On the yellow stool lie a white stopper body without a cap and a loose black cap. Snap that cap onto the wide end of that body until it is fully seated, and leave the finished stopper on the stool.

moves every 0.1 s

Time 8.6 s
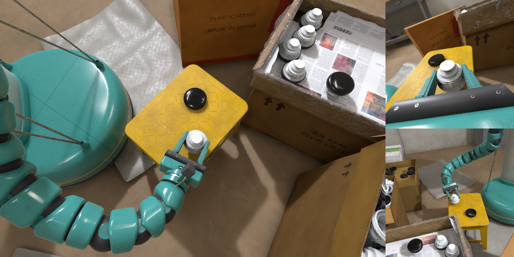C570 R506664302538529588591507458055e429628252

R492488495522512526500
R491486495526512528500
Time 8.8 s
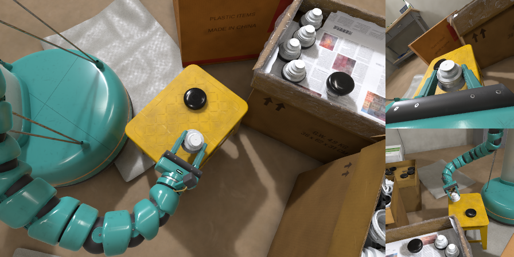C570 R504661300543520588580537453055e426629252

R491486495528511529500
R491486495528509529500
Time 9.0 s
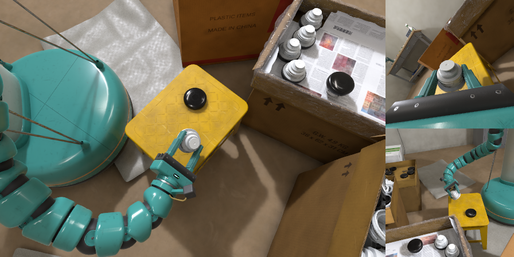C570 R502659299546514588569557455055e422630252

R491487494528507529500
R491489494528507529500
